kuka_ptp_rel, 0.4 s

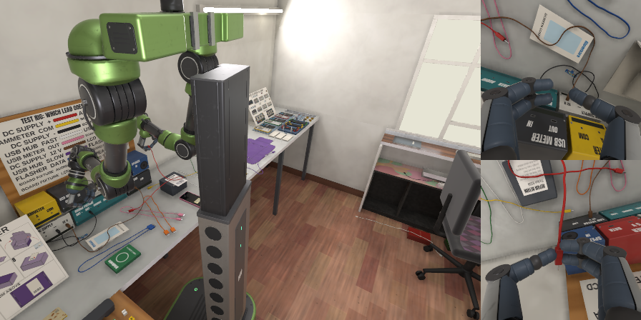R joints 8 7 104 -43 -109 -87, 502 -351 1065, 14 -4 -99, 39 92 2, 4, tips 0 -14 128, 12 7 130, -12 7 131. L joints -25 21 71 -37 -107 -71, 549 75 979, 0 0 -100, -1 100 0, 21, tips 0 20 129, 12 -19 131, -12 -19 130. Torso joints 826. Base. Camera -410 700 1757, 28 -82 -50, -94 -34 2

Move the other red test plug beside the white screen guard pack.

R: PTP_REL {A1 0.08, A2 -0.72, A3 1.29, A4 -0.03, A5 -0.21, A6 -0.29}
R: GRIP(0.0)
L: PTP_REL {A1 -0.24, A2 -0.74, A3 1.45, A4 -0.15, A5 -0.54, A6 -0.12}
SET_base({forward -33.7, left -0.1, turn_left -6.52})
